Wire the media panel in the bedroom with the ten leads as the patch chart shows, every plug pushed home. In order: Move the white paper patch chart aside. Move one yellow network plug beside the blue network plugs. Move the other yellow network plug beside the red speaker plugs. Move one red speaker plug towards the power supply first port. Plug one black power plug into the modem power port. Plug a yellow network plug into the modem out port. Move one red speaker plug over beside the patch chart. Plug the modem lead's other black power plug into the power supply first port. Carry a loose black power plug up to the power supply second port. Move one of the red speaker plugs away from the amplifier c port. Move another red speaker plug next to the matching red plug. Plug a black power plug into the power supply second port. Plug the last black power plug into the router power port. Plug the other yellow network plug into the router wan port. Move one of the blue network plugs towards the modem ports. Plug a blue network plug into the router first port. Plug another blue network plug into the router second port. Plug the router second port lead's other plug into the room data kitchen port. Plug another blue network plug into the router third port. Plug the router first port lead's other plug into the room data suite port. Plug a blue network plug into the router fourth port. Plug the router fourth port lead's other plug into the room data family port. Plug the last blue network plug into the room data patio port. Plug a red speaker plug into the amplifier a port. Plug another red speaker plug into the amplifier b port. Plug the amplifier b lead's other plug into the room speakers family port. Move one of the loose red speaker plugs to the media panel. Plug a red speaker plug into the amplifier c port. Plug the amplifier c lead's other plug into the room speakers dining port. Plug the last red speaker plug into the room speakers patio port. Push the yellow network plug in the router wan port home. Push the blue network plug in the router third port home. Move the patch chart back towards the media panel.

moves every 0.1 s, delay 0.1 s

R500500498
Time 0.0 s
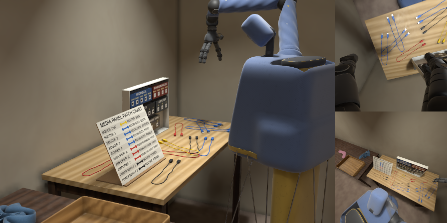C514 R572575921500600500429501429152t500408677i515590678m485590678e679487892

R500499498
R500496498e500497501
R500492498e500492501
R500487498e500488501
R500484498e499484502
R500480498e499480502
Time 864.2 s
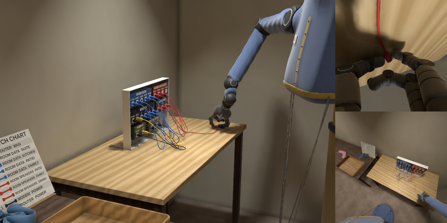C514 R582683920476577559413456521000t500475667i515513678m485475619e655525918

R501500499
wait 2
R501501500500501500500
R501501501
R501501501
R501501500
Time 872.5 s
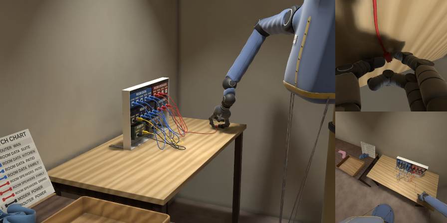C514 R583683920478577560414456525000t500475667i515513678m485475619e654526918

Rt500497502
Rt500497500
Rt500497498
Rt500497496
Rt500497496i500485491
Rt500499499i500480489
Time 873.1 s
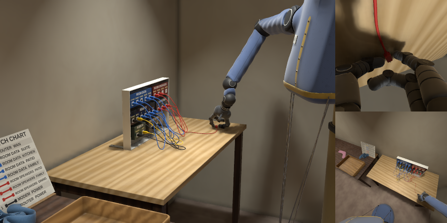C514 R583684920478577560414456526000t500473664i515511677m485475619e654527918

Rt500501501i500476487
Rt500505502i500478485
Rt500508503i500478485
Rt500511502i500478484
Rt500514500
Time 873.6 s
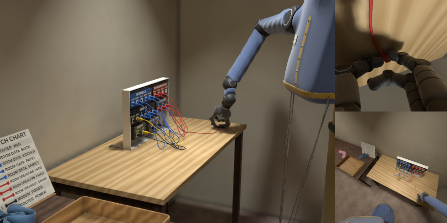C514 R583683920478577560414456526000t500472667i515499671m485475619e655526918

Rt500516498
hold
hold
R499492500
R498480499
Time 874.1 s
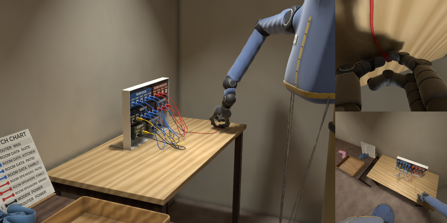C514 R583682920478577560414456526000t500475669i515502672m485475619e655526918

R495468497500499500500
R492460494501497500500
R488459491501494499500
R483461490501491499500t500490502
R479464490501489499500t500490503
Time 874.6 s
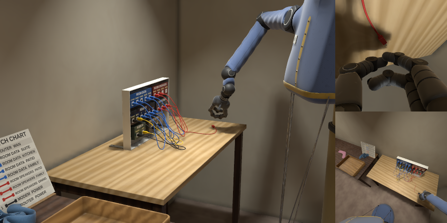C514 R578665918475577559412457520000t500481668i515490664m485475619e657515918

R481472491501490499500
R491486494501494499500
Rt500499500
hold
R501500499t500490501i500503499
Rt500501500i500523514
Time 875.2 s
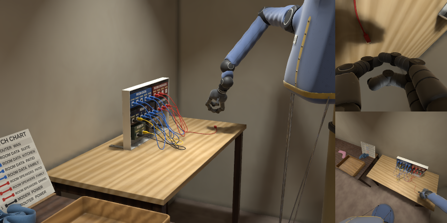C514 R572656915470577557410458509000t500471670i515482659m485475619e659508919

Ri500522514
Ri500521512
Ri500515508
Ri500510506
hold
